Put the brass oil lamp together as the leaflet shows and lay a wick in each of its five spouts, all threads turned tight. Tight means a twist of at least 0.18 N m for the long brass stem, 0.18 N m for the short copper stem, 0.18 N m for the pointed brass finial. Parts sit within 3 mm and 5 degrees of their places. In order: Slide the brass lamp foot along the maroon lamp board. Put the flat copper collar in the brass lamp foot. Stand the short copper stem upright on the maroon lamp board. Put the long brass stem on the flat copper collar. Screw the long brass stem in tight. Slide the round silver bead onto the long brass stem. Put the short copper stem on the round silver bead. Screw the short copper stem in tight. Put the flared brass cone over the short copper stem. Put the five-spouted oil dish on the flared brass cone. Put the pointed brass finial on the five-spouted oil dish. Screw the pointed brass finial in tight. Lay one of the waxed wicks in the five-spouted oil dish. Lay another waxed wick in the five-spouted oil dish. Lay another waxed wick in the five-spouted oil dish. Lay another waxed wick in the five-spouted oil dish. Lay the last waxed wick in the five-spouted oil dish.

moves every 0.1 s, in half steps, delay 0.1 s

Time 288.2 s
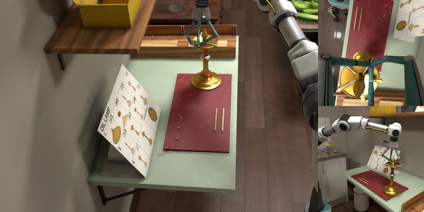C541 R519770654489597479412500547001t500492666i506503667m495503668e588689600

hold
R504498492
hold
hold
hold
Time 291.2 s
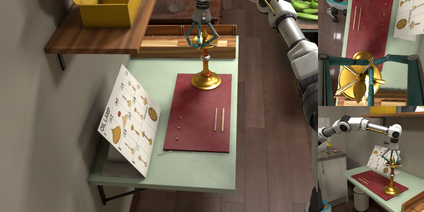C541 R520772655488597479413501549014t500486668i512507667m488507667e589690601

R491448451506488501500
R494460418513466500500t500501499
R501484392520444499500
R508506376526428497500
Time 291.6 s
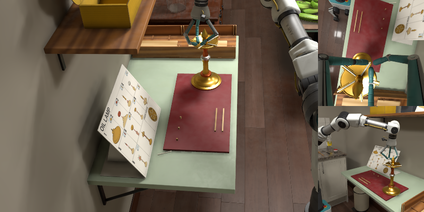C541 R518765646491598482408498539014t500486667i512507667m488507667e594679597

R513514375527422496500
R511516389523428497500
R509514408517440496500e517474486
R507510435512458496500e509490495
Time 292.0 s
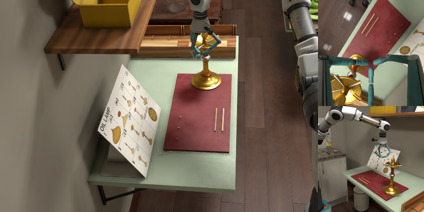C541 R520768627498600495400498495014t500487667i512507667m488507667e601668591

R505506458508474497500e504498499
R503502478504486499500e498502501
hold
R503496495
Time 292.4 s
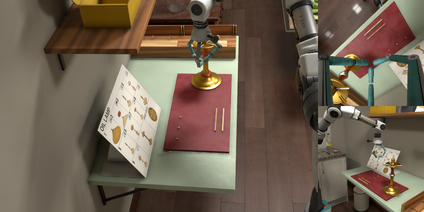C541 R521770620500600500402500479014t500487667i512507667m488507667e601666590

hold
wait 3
R502496499
hold
hold
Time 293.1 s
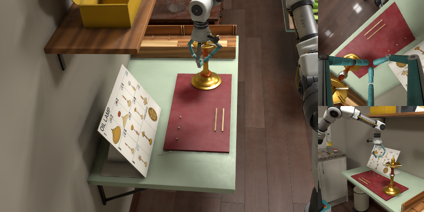C541 R521769620500600500402500479014t500487667i512507667m488507667e602666590

hold
B501499501
B510499511
B523498526
R492500499 B533498536
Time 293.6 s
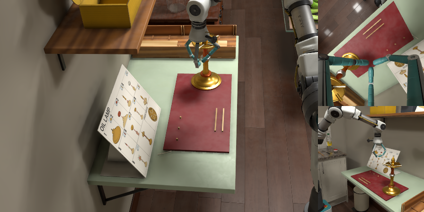C541 R512769618499600500403499475014t500487667i512507667m488507667e592666591

B531498534
B519499521
hold
hold
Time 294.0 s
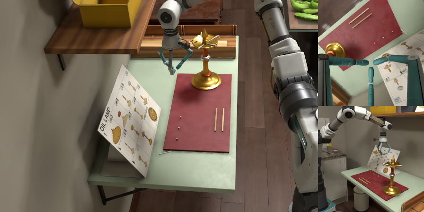C541 R491770612500600500405500469014t500487667i512507667m489507667e575666590

hold
R498500497
hold
hold
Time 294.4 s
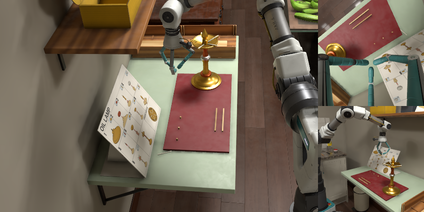C541 R492769612500600500405500469014t500487667i512507667m489507667e575666590

hold
hold
R500504490500494500500
R497512480500488500500
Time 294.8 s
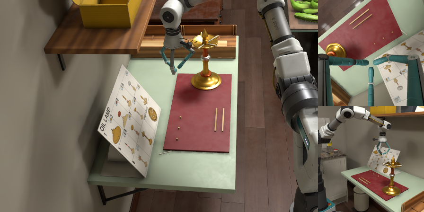C541 R492770612500600500405500468014t500487667i512507667m489507667e576666590

R492528461500476500500
R484542444500464500500
R476562422500448500500
R470576404500434500500
